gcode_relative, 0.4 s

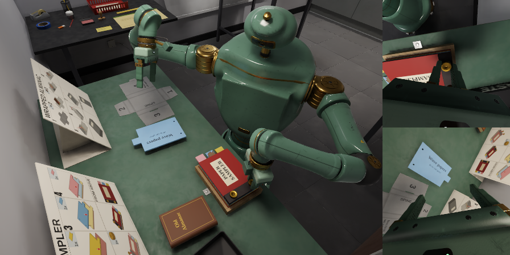R 395 -352 266, 41 11 -91, 87 25 42, 110. L 486 129 78, 0 1 -100, 79 62 0, 23. Base. Camera 926 138 773, -59 -33 -74, -49 87 0

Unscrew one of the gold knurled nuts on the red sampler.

T2 G91 G1 X-0.1 Y-0.2 Z0.5 A-0.3 B0.2 C-31.0 S38.2
